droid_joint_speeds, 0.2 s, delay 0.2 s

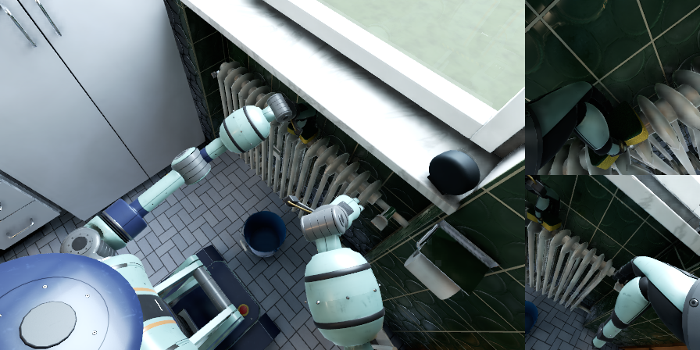R joints 127 36 -99 97 -92 81 -119, 570 -132 853, 0 0 -100, 100 0 0, 96, tips 15 -12 123, 21 106 124, 4 106 125, -13 107 122. L joints 86 10 -42 41 35 -74 18, 803 178 732, 10 0 -100, -100 1 -10, 45, tips 15 -13 125, 21 -73 126, 4 -72 126, -13 -68 122. Torso joints 21. Camera 269 -204 1554, 31 36 -88, 75 -66 0

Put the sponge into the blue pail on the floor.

[0.00, 0.00, 0.00, 0.00, 0.00, 0.00, 0.00, 0.00, 0.000, 0.000, 0.000, 0.000, 0.000, 0.000, 0.000, 0.000, 0.000, 0.000, 0.000, 0.000, -0.17, 0.19, 0.03, 0.61, -0.01, -0.30, 0.19, 0.69, 0.000, 0.000, 0.000, 0.000, 0.000, 0.000, 0.000, 0.000, 0.000, 0.000, 0.000, 0.000, 0.000]
